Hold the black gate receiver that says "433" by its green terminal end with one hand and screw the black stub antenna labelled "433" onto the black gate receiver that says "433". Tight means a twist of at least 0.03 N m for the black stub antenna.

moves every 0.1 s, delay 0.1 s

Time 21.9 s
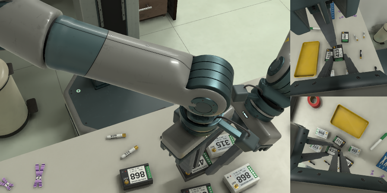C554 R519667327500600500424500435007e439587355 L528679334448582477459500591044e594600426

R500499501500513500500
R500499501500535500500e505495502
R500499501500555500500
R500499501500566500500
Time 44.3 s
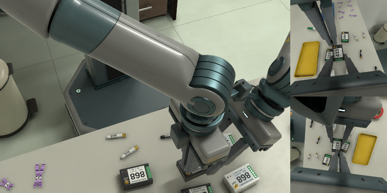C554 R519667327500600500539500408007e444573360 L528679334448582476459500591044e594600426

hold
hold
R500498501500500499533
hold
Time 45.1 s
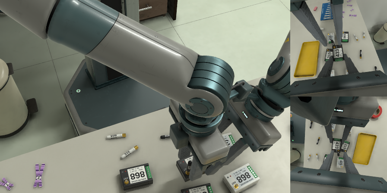C554 R519667327501600500538500407040e444573360 L528679334448582477459500591044e594600426

R495479500 L499500503
R489470497 L497504505499498500500
R481468495 L494508509499496500500
R474470492 L490510513499494500500
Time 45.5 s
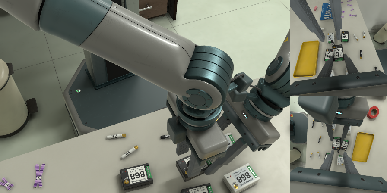C554 R516659325501600500538500408040e440568361 L527681335449582475457500590044e595600427

R471478491 L490515513499494500500
R474485492e484493501 L493523509
R480492494500500501500e490496501 L497527505
R486495496 L499525502
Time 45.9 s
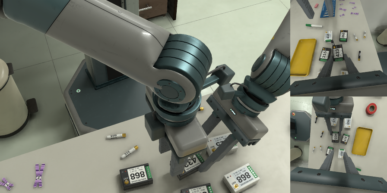C554 R506653322501600500538500407040e432565361 L524689338450582472452501588044e596601427

R491497498 L500518501
L500512501500500500500
R498498501 L500507501
hold
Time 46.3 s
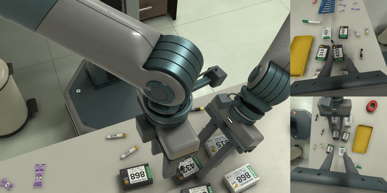C554 R504652321500600500538500407040e431564361 L524694338450582472452501588044e595605427

hold
hold
hold
L500499501500500500512
R500499501
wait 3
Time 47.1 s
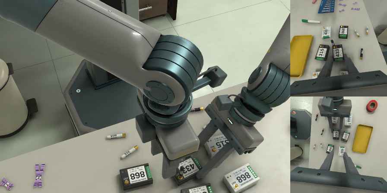C554 R504652321500600500538500407040e431564361 L524694338449582472452500588044e595605427

hold
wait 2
L500498502
L502491503
L505482504
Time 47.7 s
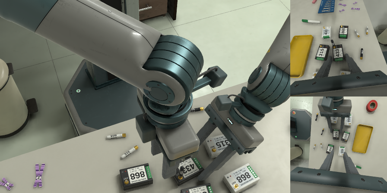C554 R504652321500600500538500407040e431564361 L524693338450582472452500588056e596605427

L512468508
L519457512
L527452516
L530453518
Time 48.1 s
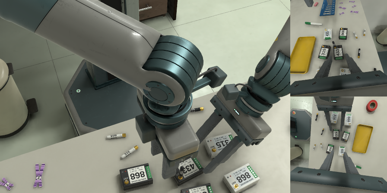C554 R504652321500600500538500407040e431564361 L530681341450582472452501588056e601596432

L529460518501500500500
L525469516
L516481511
hold
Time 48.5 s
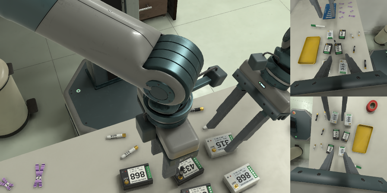C554 R504652321500600500538500407040e431564361 L539670346450582472452500588056e608589440

hold
hold
hold
hold
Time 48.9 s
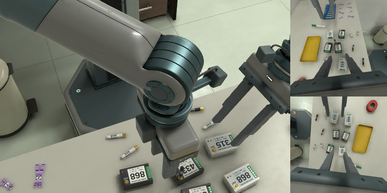C554 R504652321500600500538500407040e431564361 L540669347450582473452500588056e608589440

L500499501
hold
hold
hold
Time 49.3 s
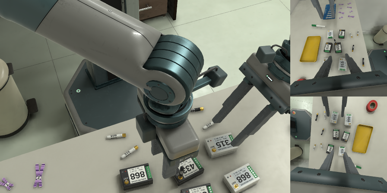C554 R504652321500600500538500407040e431564361 L540669347450582473452500588056e608589440

hold
hold
hold
hold
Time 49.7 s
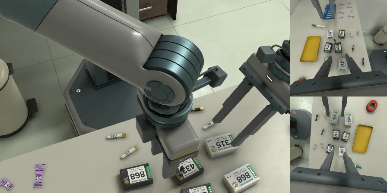C554 R504652321500600500538500407040e431564361 L540669347450582473452500588056e608589440

done
